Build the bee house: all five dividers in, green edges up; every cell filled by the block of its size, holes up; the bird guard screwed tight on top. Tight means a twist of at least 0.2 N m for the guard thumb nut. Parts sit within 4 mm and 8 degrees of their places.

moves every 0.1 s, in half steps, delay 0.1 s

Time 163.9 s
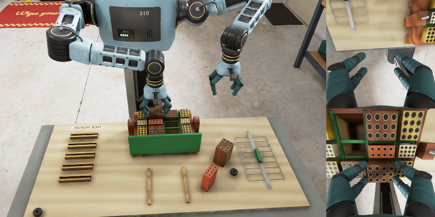C543 R494679438500600500400500494050t519467631i519533631m481533631r481467631e419610446 L561663452499600500400499503059t519538631i519462631m481462631r481538631e599589516

Rr500509499 L507510425499448523500e520586459
Rr500508499 L502514408500442522500e515592436
Rt500505499i500492499m500492499r500507499 L491516396506440521500e506590411
Rt500504499i500493499m500493499r500506499 L479516386509442514500
Rt500503499i500494499m500494499r500505499 L472510383513446505500e480572373
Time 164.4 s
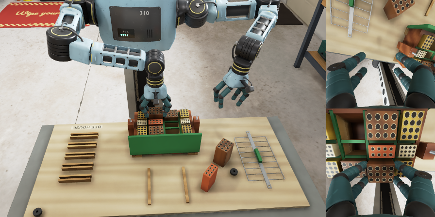C543 R494679438500600500400500494049t519468631i519534631m481533631r481467631e419610446 L562666435484599497407484466059t519538631i519462631m481462631r481538631e603606505

Rm500495499r500504499 L468500384513450495500e467538368
Ri500493499m500494499r500505499 L471482389511454485500
Rt500505500i500491499m500492499r500507499 L480468400507458476500e454476385
Rt500506499i500490498m500490499r500509499 L487462417503464473500
L495460436499470474500
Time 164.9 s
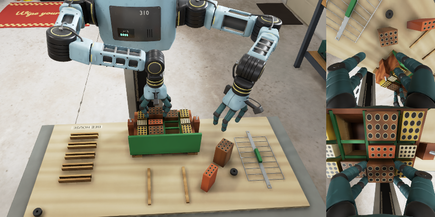C543 R494679438500600500400500494050t519467631i519534631m481533631r481467631e419609446 L556665410487599502426491433059t519538631i519462631m481462631r481538631e596615479

Rm500491499 L499466457498478480500
Ri500491499m500492499r500508499 L500478478
Rt500505500i500492499r500507499e502502498 Le492462491
hold
Rm500493499 L498496502498500498500
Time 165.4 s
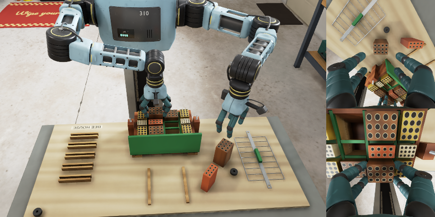C543 R494679438500600500400500494049t519467631i519533631m481533631r481467631e419610446 L556660401499600501437500423059t519538631i519462631m481462631r481538631e590610469

L498498502
Rt500504499i500493499r500506499 Lt500501500i500499500m500499500r500501500
Rt500502500i500497500m500497500r500503500 L499514504t500513500i500487500m500487500r500513500
R498496502t500499500i500501500m500501500r500499500 L499536506t500514500i500486500m500486500
R496478503t500498500i500502500m500502500r500498500 L499564506498500500500
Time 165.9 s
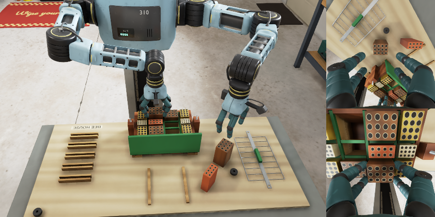C543 R494679438500600500400500494050t519467631i519533631m481533631r481467631e419610446 L556660400500600500437500423060t519538631i519462631m481462631r481539631e590607469

R496452503t500496500i500504500m500504500r500496500 L499586504
R475430505500506500500 L498590502
R441420510500512500500t500497500 L496580503
R401430514500518500500 L496556503r500501500
R371448518500522500500
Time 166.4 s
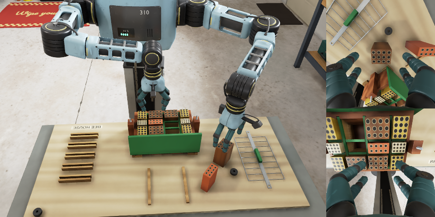C543 R491669439500600499400500497058t519463631i519537631m481537631r481463631e415605446 L557677401500600500437500423087t519552631i519449631m481449631r481551631e590612469

R353472522502524502500 L496508503
R348486523502526502500
R348496523502526502500
R349500522502524502500
R362500522502522502500
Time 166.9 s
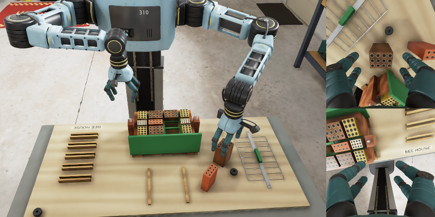C543 R462662443501600499401502515059t519462631i519538631m481537631r481463631e385601454 L556681401500600499436499423087t519552631i519448631m481449631r481551631e590613469

R381500518503516504500
R417500515501510504500
hold
R484502503500502502500
hold
